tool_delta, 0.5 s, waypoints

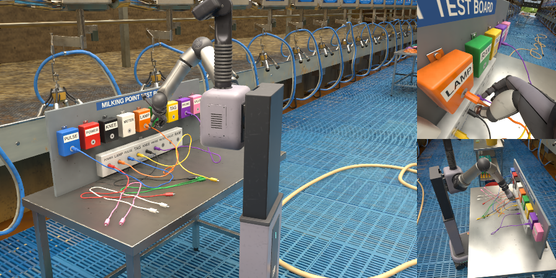R -269 528 1899, -58 79 21, 57 21 80, 9, tips 12 24 104, 13 55 106, 6 36 61, -8 34 54. Base. Camera 1530, 0 30 95, 100 0 0

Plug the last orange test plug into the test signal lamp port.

R501499500500500500499t501501500i500497500m500500501r500500501 B500500500
